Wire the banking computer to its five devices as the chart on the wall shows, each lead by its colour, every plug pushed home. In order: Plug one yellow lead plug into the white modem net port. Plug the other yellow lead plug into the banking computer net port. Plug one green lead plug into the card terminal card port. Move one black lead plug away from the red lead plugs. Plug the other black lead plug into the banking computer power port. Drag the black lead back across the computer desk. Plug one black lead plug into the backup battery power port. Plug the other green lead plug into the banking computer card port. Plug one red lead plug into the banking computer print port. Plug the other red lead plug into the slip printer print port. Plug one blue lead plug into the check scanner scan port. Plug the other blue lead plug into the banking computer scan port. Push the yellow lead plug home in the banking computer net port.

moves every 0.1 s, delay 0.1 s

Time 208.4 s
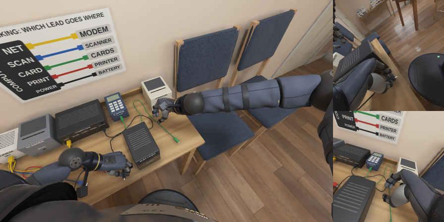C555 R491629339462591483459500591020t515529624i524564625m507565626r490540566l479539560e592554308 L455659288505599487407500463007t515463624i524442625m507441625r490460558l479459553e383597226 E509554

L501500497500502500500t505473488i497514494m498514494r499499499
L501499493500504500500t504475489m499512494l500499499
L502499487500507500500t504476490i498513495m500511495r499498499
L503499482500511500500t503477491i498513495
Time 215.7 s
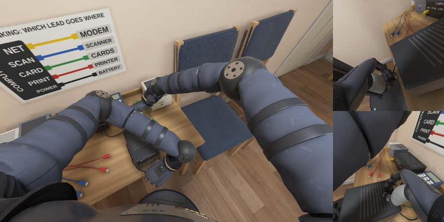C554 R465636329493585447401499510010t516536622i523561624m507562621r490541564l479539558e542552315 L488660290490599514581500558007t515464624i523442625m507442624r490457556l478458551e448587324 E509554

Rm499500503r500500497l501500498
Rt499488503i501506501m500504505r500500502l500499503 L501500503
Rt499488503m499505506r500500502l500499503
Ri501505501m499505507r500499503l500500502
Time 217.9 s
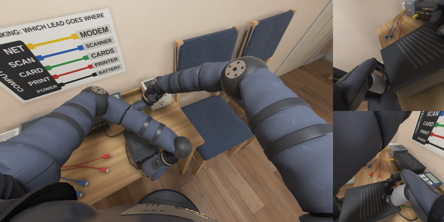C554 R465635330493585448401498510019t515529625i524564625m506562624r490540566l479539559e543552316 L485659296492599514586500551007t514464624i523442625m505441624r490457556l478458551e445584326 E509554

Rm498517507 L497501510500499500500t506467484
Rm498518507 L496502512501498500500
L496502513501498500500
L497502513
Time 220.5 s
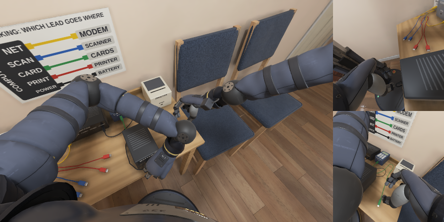C555 R517617330471593476436500577028t515525625i524568625m506569625r490540566l479539559e597517299 L489642292487599510562500578019t515471624i524436625m506436626r490460566l479461560e442575328 E509554

R518497500501507499500e512497490 L503495497500491500500
R522497500501509498500e521502486 L504494496500489500500
R535495500502515496500e533504476 L505490495500482500500
R548493499502521495500e543506464 L507487495500475500500
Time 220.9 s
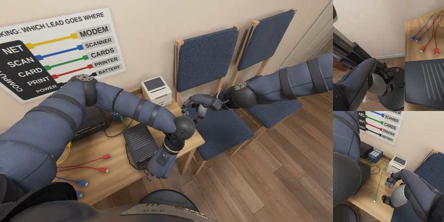C555 R525616331470594481446500584028t515525625i524568625m506569625r490540566l479539559e603515294 L490640290486599508550500587019t515471624i524436625m506436626r490460566l479461560e440575328 E509554

R555491499502524495500e545510457 L508488497500472500500
R557490500501525495500e544517453 L508490501500471500500e476505494
R557490500501525494500e541525451 L507495507500470499500
R557491501500525494500e535531452 L506499511500470499500
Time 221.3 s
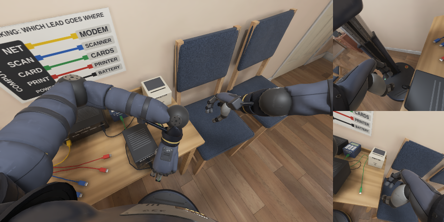C555 R548612332472596494479500598028t515525625i524568625m506569625r490540566l479539559e623520275 L493634289484599502511500599019t515471624i524436625m506436626r490460566l479461560e431576326 E509554

R557491502500525494500e528534455 L506500514500470500500
R556491502500525494500e521533460 L507500514500470500500
R553491502499524494500e513529470 L507501513500470499500
R546492502499521495500e508522478 L507500513500470499500
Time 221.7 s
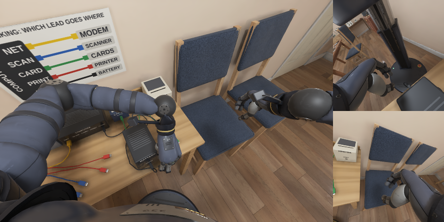C555 R573608332480598503516500599028t515525625i524568625m506569625r490540566l479539559e636535255 L496634295485599494464500593019t515471624i524436625m506436626r490460566l479461560e421577323 E509554

R533494502499515496500e504514487 L506500514500470499500
R520496502499509497500 L506500514501470499500
R509498502500505499500 L506500513501470500500
L507500513500470500500
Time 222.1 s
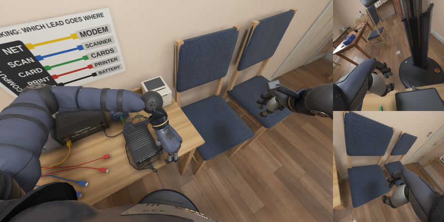C555 R588606333486599505538500593028t515525625i524568625m506569625r490540566l479539559e638541248 L499634300489599489430500572019t515471624i524436625m506436626r490460566l479461560e411577319 E509554

L507501514500470499500
R500500500 L506502515501470499500
L506506517501470500500
L507509519500471500500e493519486
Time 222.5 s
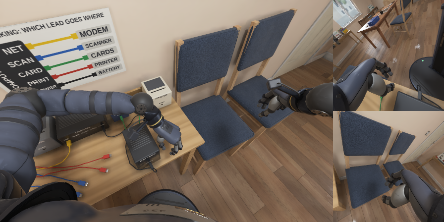C555 R589605333487599506540500591028t515525625i524568625m506569625r490540566l479539559e639541248 L502634306495599486405500533019t515471624i524436625m506436626r490460566l479461560e404576315 E509554

L507509517500479500500e498546474
L503509514501486500500e503559464
L501510513501488500500e508554463
L501509512501489500500e512545467
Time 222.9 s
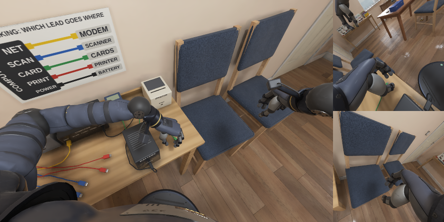C555 R589605333487599506540500591028t515525625i524568625m506569625r490540566l479539559e639541248 L505638314501599485400500494019t515471624i524436625m506436626r490460566l479461560e403593305 E509554

L501509511500490501500e515538470
L503512515500487501500e523540465
L505518525501479500500e539549453
L505523531501473501500e551549447
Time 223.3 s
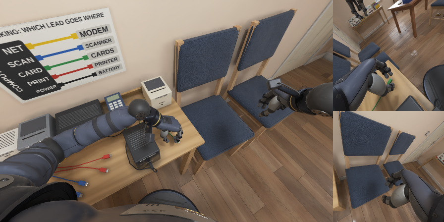C555 R589605333487599506540500591028t515525625i524568625m506569625r490540566l479539559e639541248 L506642320504599486403500476019t515471624i524436625m506436626r490460566l479461560e410611290 E509554

L505524530500472501500e556538452
L504520525500477501500e550524462
L503514517501484501500e536513476
L502508510501491501500e522507486
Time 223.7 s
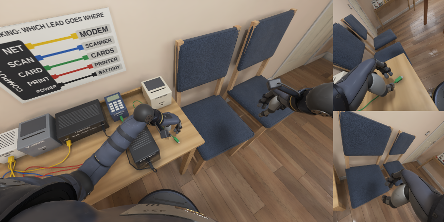C555 R589605333487599506540500591028t515525625i524568625m506569625r490540566l479539559e639541248 L508651332509599487418500443019t515471624i524436625m506436626r490460566l479461560e432627271 E509554

L501504504
hold
hold
hold
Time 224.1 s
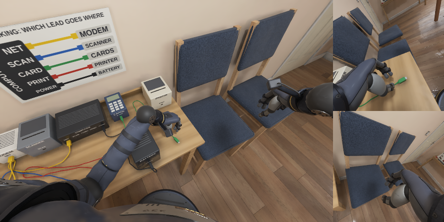C555 R589605333487599506540500591028t515525625i524568625m506569625r490540566l479539559e639541248 L509654336509599489425500434019t515471624i524436625m506436626r490460566l479461560e438629267 E509554

hold
L500499499
L500499498
hold
hold
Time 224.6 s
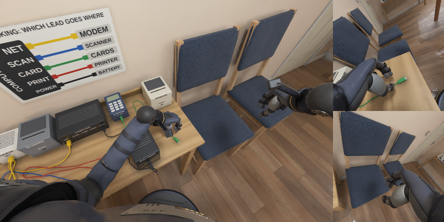C555 R589605333487599506540500591028t515525625i524568625m506569625r490540566l479539559e639541248 L509654336509599489425500434019t515471624i524436625m506436626r490460566l479461560e438629267 E509554

L500500500500499500500
hold
L501502499t500503500i500497500m500497499
L502506497m500497499
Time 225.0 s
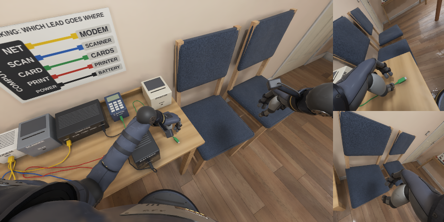C555 R589605333487599506540500591028t515525625i524568625m506569625r490540566l479539559e639541248 L509654336509599489425500434020t515471624i524436625m506436625r490460566l479461560e438629267 E509554

L504512494m500498500
L507519491500499500500
L508521491
L506518493
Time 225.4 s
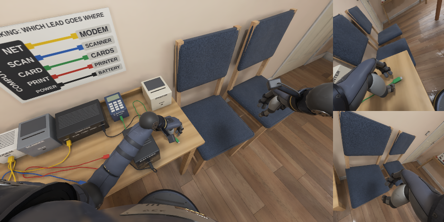C555 R589605333487599506540500591028t515525625i524568625m506569625r490540566l479539559e639541248 L511660333509599489426500433025t515473624i524433625m506433625r490460566l479461560e439630264 E509554

R500500500 L503514496
L502509498
L501505499
hold
